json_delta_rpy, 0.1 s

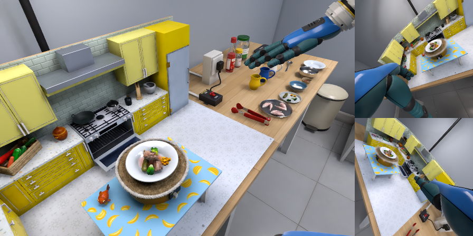R 434 -433 285, 0 0 -100, 100 1 0, 29, tips 57 103 76, 27 142 99, 4 153 102. L 474 32 289, 0 0 -100, -100 0 0, 96, tips 15 12 123, 21 -106 124, 4 -106 125. Camera 555 99 536, 25 -74 -63, -95 -30 -2

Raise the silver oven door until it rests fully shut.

{"right": {"position": {"x": 13.4, "y": 2.4, "z": -14.9}, "rotation": {"roll": 0.4, "pitch": -0.4, "yaw": 1.9}, "grip": 0.29, "thumb": {"thumb_x": 0.6, "thumb_y": 0.3, "thumb_z": -1.0}, "index": {"index_x": 0.5, "index_y": 0.7, "index_z": -1.7}}}
